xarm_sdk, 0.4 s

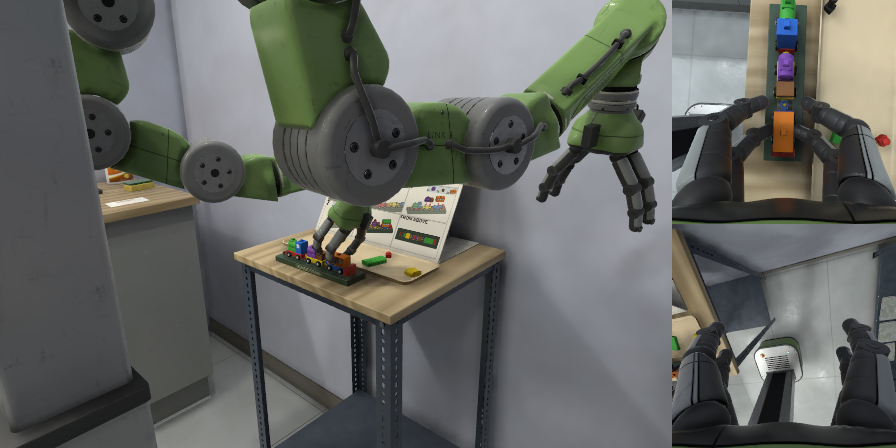R 591 -289 205, 14 9 -99, -19 -97 -12, 126, tips 18 -74 147, 18 74 147, -18 74 147, -18 -74 147. L 467 172 55, -2 48 -88, 100 2 -1, 34, tips 18 25 147, 18 -25 147, -18 -17 146, -18 17 145. Base. Camera -179 -492 389, 67 68 -28, 70 -71 -4
right.set_servo_cartesian([591.0, -288.8, 205.0, -173.3, -6.7, -11.9])
right.set_gripper_position(850)
right.move_thumb(18.4, -73.8, 146.7)
right.move_index(18.4, 73.6, 146.7)
right.move_middle(-18.4, 73.6, 146.7)
right.move_ring(-18.4, -73.6, 146.7)
left.set_servo_cartesian([467.5, 172.0, 54.9, -179.5, -28.8, 91.1])
left.set_gripper_position(231)
left.move_thumb(18.4, 25.1, 146.8)
left.move_index(18.4, -25.1, 146.9)
left.move_middle(-18.4, -17.3, 145.5)
left.move_ring(-18.4, 17.2, 144.9)
base.move(0.0, 0.0, 0.0)

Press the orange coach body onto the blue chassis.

right.set_servo_cartesian([591.5, -288.8, 204.8, -173.3, -6.6, -11.9])
left.set_servo_cartesian([466.6, 171.6, 49.9, -179.3, -28.8, 91.0])
left.move_index(18.4, -25.2, 146.9)
left.move_middle(-18.4, -24.3, 145.4)
left.move_ring(-18.4, 24.2, 144.3)
base.move(-0.1, 0.1, 0.0)
